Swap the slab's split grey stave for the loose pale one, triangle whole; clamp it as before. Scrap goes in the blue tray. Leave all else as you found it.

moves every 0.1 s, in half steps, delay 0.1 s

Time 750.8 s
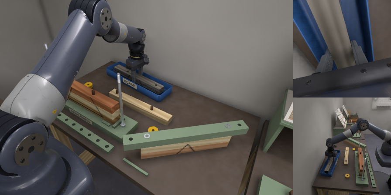C539 R488637457500600500435500424039e460539387

R500504497
R501506498
R501506498
R500508497
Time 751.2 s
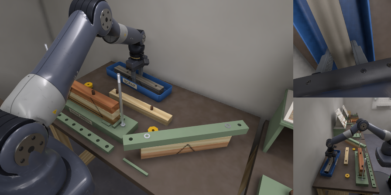C539 R488639457500600500435500424039e461540387

R500508497
R500506497
R501506498
R500510497
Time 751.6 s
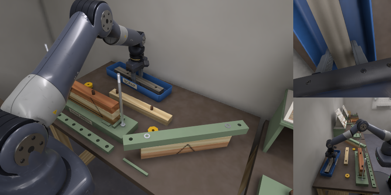C539 R488640457500600500435500424039e461541388

R500496497
hold
hold
hold
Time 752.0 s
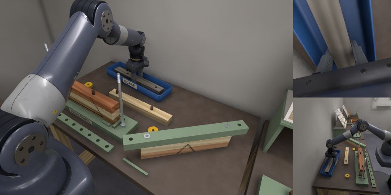C539 R488640457500600500435500424039e461541388

hold
hold
R500498500500500500516
hold
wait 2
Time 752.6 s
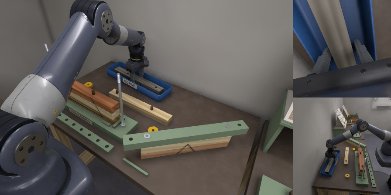C539 R488640457500600500435500424055e461541388

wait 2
R500472497
R501444496
R500424493
R502424484500498500508
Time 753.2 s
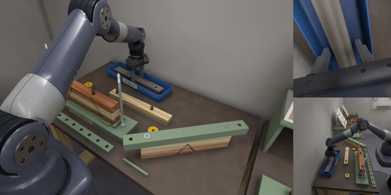C539 R488635457500600500435500424055e460538386

R506444455500496500500
R510474423500494500500
R513492402500494500500
R514498391500494500500
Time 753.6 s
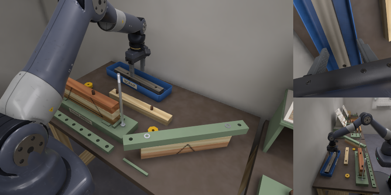C539 R489623445500600501437500422063e459522375

R515500386500496500500
R515500386500496500500
R514500388497494500500
R512500394497494500500
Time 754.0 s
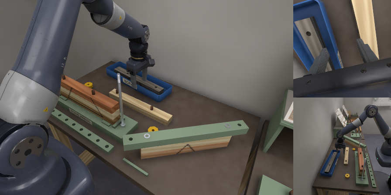C539 R492624421500600501440501420063e460510362

R510500417
R507500440500498500500
R504500468
hold
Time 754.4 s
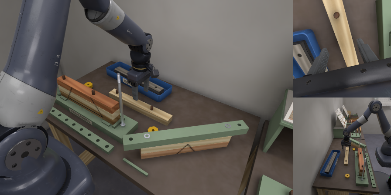C539 R494624405500600501443500418063e461506355

hold
hold
hold
hold
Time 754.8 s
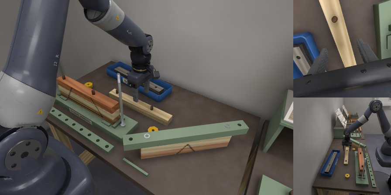C539 R494624404500600500443500418063e461506355

R492520504
R486544509
R484558511500498500500
R488562509
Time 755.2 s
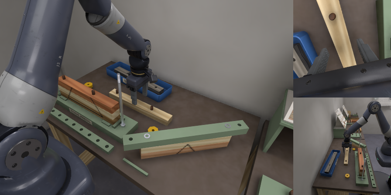C539 R492630406500600500443500418063e461508358

R493556502
R498542499
R500522497
hold
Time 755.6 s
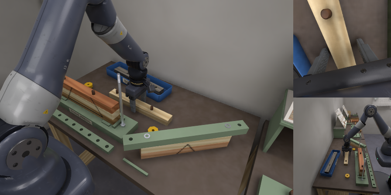C539 R491641407500600500443500418063e464514364

hold
R500498500500500500460
R500498500500500500460
R498498499500500500460
R500498497500500500460
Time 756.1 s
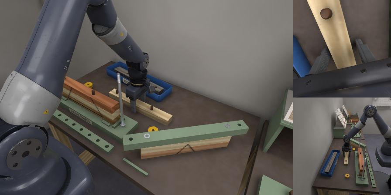C539 R491642407500600500443500418055e465515365

R500498497500500500460
R501498498500500500490
R501498498500500500490
R501498498500500500490
hold
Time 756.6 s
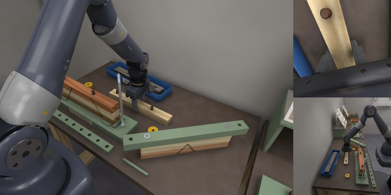C539 R491642407500600500443500418040e465515365

hold
R498498499
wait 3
R500480497
R500460497
R501450498
R501454498
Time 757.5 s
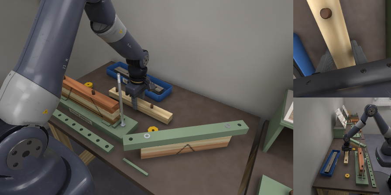C539 R491638407500600500443500418040e463512363

R500470500
hold
hold
R500498497
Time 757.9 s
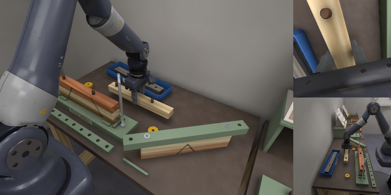C539 R491632407500600500443500418040e462509360

R500492497501498498500
R500472497501484498500
R500446497500466500500
R501416498500444500500
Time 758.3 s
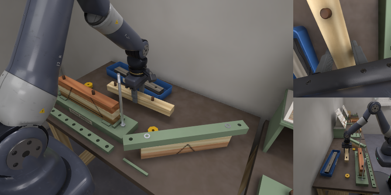C539 R491628407500600500451500413040e461508359

R501394498500430500500
R500380497500422500500
R498376499497418500500
R494382498497416500500
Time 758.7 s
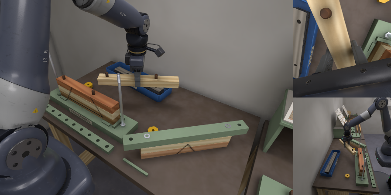C539 R491602407500600500510500401040e453498346

R487386498500414500500
R469404492500416500500
R450422490498416499500
R428446489498414499500
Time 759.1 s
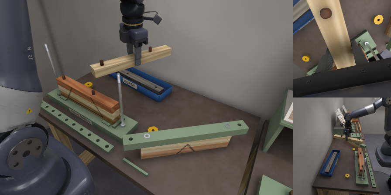C539 R486583406500600500562500422040e447494339

R408464486500414500500
R392482484499414502500
R386494482499418502500
R386506482500416500500
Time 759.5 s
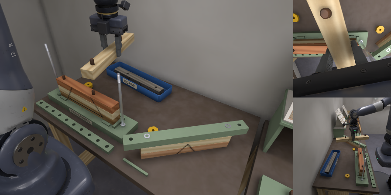C539 R466576403500600500597500476040e438490330

R396518485500416500500
R415536486499416502500
R433556490499414502500
R458576493500418500500
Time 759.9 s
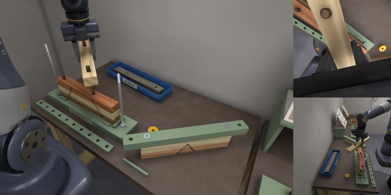C539 R445582400500600500592500539040e432489324

R475586496500424500500
R490574497500442500500
R497552498500460500500
R501524498500480500500
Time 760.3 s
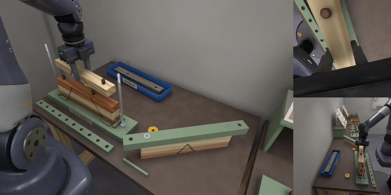C539 R440600400500600500559500581040e432491332

R502506497
hold
hold
hold
R500500497
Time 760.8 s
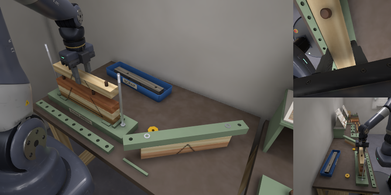C539 R440601399500600500557500582040e433491333

R498504496
R499506494
R499504494
R499504494
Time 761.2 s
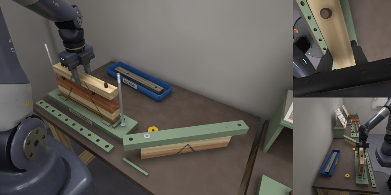C539 R439603399500600500557500582040e433491333

R498504493
R499506494
R501506496
R501508498
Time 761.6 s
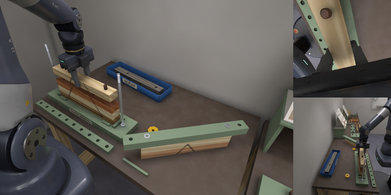C539 R439605398500600500557500582040e432491334

R501508498
R501508498
R501506498
R501506498
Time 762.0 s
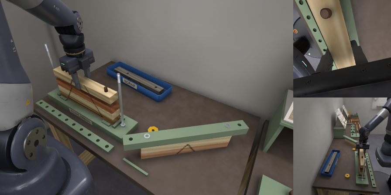C539 R439607398500600500557500582040e433491335

R501508498
R501508498
R501508498
R501508498
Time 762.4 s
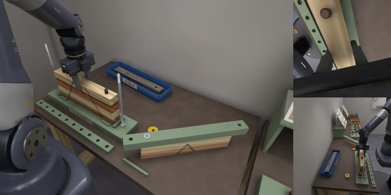C539 R439609398500600500557500582040e433492337

R501508498
R501506498
R500506497
R500510497
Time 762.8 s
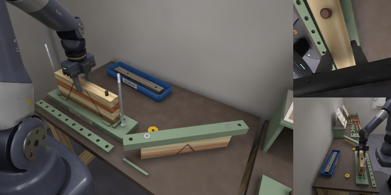C539 R439610398500600500557500582040e433492338

R501512498
R500498500500500500500
R501498498
hold
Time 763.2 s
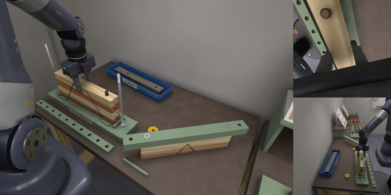C539 R439610398500600500557500582040e433492338

hold
hold
hold
hold
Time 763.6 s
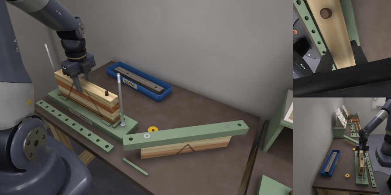C539 R439610398500600500557500582040e433492338

R501500498500500500520
hold
hold
hold
hold
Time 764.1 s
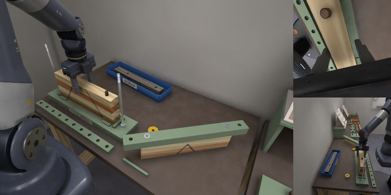C539 R439611398500600500557500582060e433492338

hold
R500470497500504500500
R501438498500514500500
R504416498500532500500
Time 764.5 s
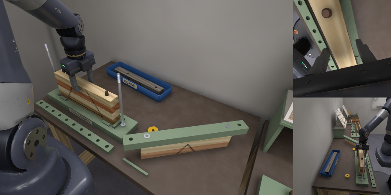C539 R439604398500600500561500579060e433491334

R512412497500550500500
R538432489500560500500
R567466480500562500504
R594498475500564500500
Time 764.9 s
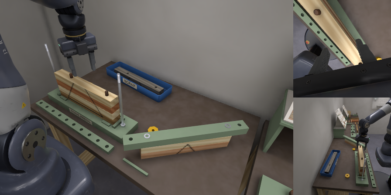C539 R447590396500600500588500548064e433489324

R610516473500566500500
R618524469500566500500
R617524468500566500500
R615524464498564499500
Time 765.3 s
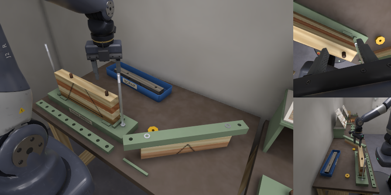C539 R468594390499600500600501506064e437490326

R616524459500566497500
R613524452500566497500
R610524447501566498500
R606526442501564498500
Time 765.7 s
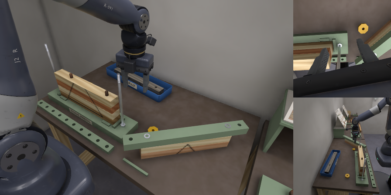C539 R495599380499600501588501452064e448492330

R604524438498564499500
R600524433498566499500
R600524433500566497500
R598524433500564497500
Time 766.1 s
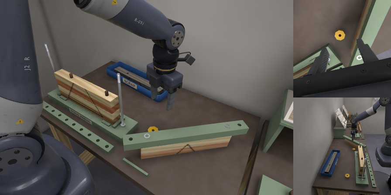C539 R515604368499600500559501419064e457494330

R590522440500558500500
R574518451500548500500
R552514464498534499500
R524508481498518499500
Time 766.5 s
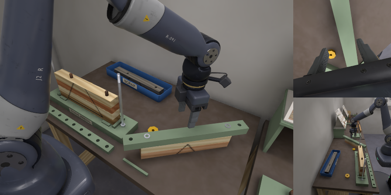C539 R534608355499600500520500402064e471500328

R508502493
hold
hold
hold
hold
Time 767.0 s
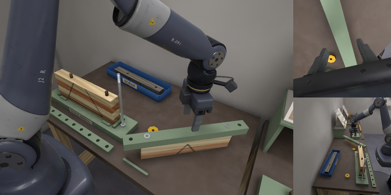C539 R535609355499600500518500402064e472500328

R499500502
hold
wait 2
R497528498
R495560496
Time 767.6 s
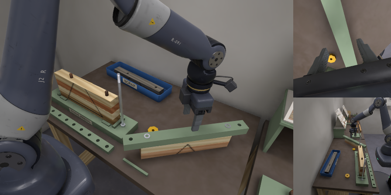C539 R535609355500600500518500402064e473501329

R497576498
R498576499501500498500
R498580499
R498578499
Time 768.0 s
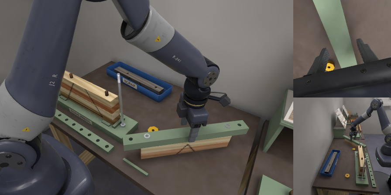C539 R534624355500600500518500402064e479505331

R498566499
R498552499
R498530499
hold
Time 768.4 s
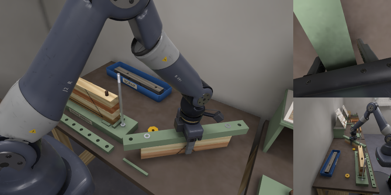C539 R534639354500600500518500402064e488513335

hold
R498498499500500500460
R500498500500500500460
R500498500500500500460
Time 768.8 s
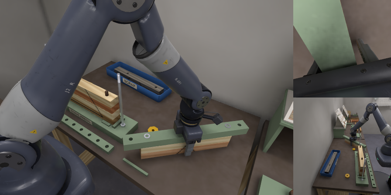C539 R534640354500600500518500402061e488513335

R498498499500500500460
R498498499500500500460
R498498499500500500490
R498498499500500500490
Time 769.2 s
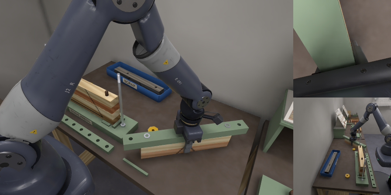C539 R534640354500600500518500402040e488513335

R498498499500500500490
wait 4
R498472499
R498444499
R502424501
R500422500
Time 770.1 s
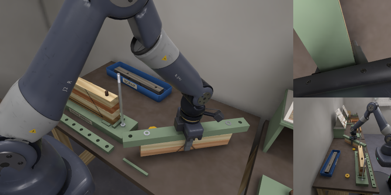C539 R534633354500600500518500402040e483509333

R500446500
R500478500
hold
hold
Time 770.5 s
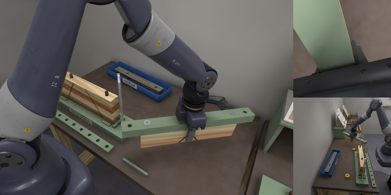C539 R534625355500600500518500402040e480506331

R498494499
R498490499
R498472499500502500500
R500450497500506500500
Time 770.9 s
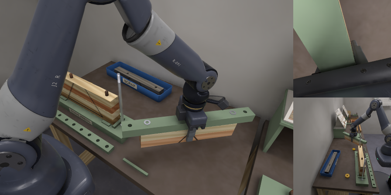C539 R534623355500600500517500401040e479505331

R500422497500510500500
R498398499501512498500
R498382499501514498500
R498376499500514500500
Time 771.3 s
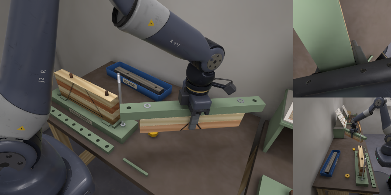C539 R534607354500600501510501400040e472500328

R496370502498516499500
R486372505498516499500
R468388513500518500500
R445410524501518498500
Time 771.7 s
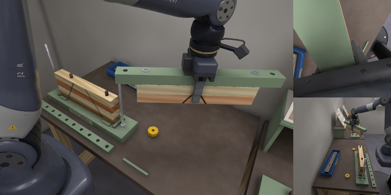C539 R532580355500600500497500400040e460494324

R418436536501516498500
R398460543500516500500
R388478549502516501500
R384488551502514501500
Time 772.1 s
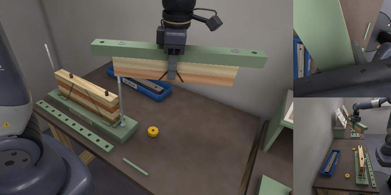C539 R510569365501600500481500402040e442489319

R386492549500514503500
R386492549500514503500
R386492549502514501500
R386492549502514501500
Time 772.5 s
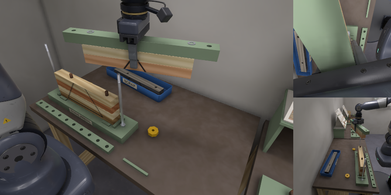C539 R486568376501600500470500405040e432488313

R384492551502514501500
R387492550500514503500
R384492551502514504500
R388494549502514504500
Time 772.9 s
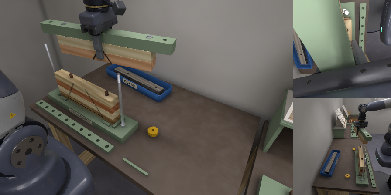C539 R461567386501600500459500409040e430488311

R392504547502514501500
R406520542502514501500
R426546532500514503500
R452566521500514503500
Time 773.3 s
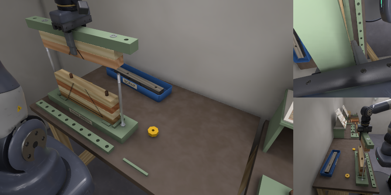C539 R441573395501600499448500414040e431488316

R477564510502510501500
R493546502502506501500
R500524500502504501500
R501506498
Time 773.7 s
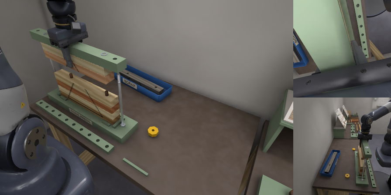C539 R438584397500600500443500418040e431489321

hold
hold
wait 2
R503494500
R504494498
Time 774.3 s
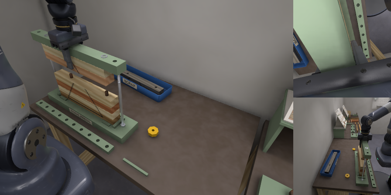C539 R438584397500600500443500418040e431489321

hold
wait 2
R501496498
R502498501
R503500502
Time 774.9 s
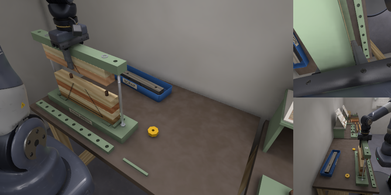C539 R438584397500600500443500418040e431489321

R503502502
R503502502
R504502501
R503500500
